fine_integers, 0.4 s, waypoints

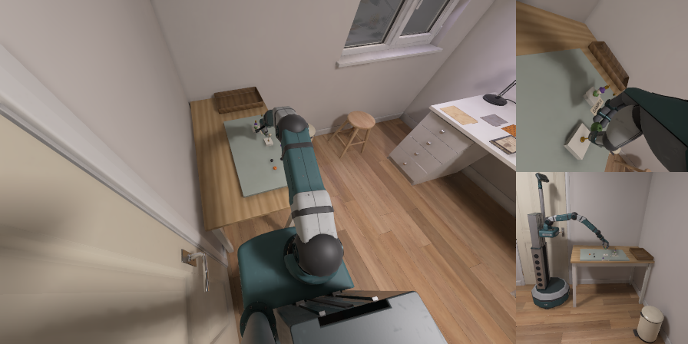R 806 -53 129, 2 -15 -99, 99 12 0, 16, tips 16 30 124, 24 60 126, 7 61 126. Base. Camera 9 159 892, 55 -11 -83, -20 -98 0
80640,-5292,12922,20068,22590,-1494,1595,1584,2966,12433,2390,6025,12553,660,6097,12556,0,0,0

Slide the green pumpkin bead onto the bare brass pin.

81553,-7819,14550,20429,22338,-1574,71,1584,3705,12240,2348,5799,12493,636,5593,12355,0,0,0
